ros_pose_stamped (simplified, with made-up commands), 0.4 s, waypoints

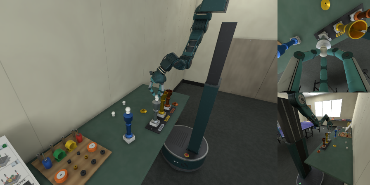R 162 539 275, 0 0 -100, -86 -51 0, 22, tips 0 -20 153, 17 10 152, -17 10 152. Base. Camera -158 1252 697, 48 -74 -47, -83 -55 1
pose: {position: {x: 0.1619, y: 0.5390, z: 0.2752}, orientation: {x: 0.868, y: -0.496, z: -0.001, w: 0.000}}
gripper: {position: 0.0221}
thumb: {thumb_x: 0.0000, thumb_y: -0.0196, thumb_z: 0.1526}
index: {index_x: 0.0165, index_y: 0.0095, index_z: 0.1520}
middle: {middle_x: -0.0168, middle_y: 0.0097, middle_z: 0.1523}
base: {forward: 0.0000, left: 0.0000, turn_left: 0.000}

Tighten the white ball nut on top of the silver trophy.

pose: {position: {x: 0.1632, y: 0.5393, z: 0.2761}, orientation: {x: 0.978, y: -0.208, z: 0.002, w: -0.002}}
gripper: {position: 0.0225}
thumb: {thumb_x: 0.0000, thumb_y: -0.0198, thumb_z: 0.1525}
index: {index_x: 0.0169, index_y: 0.0092, index_z: 0.1516}
middle: {middle_x: -0.0166, middle_y: 0.0101, middle_z: 0.1525}
base: {forward: -0.0002, left: 0.0000, turn_left: 0.000}
